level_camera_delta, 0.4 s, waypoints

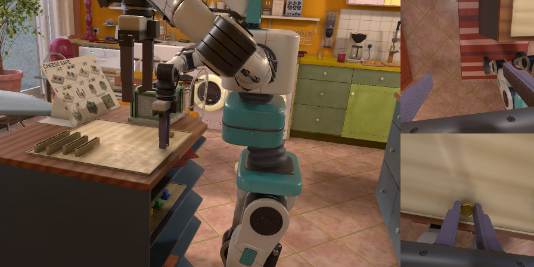R -106 465 1247, 0 100 -1, 24 1 97, 24. L -135 185 847, 0 100 0, 16 0 99, 128. Base. Camera 1356, 2 32 95, 100 -5 0

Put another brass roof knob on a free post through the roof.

R499465511502485500491 L500500501 B500500500
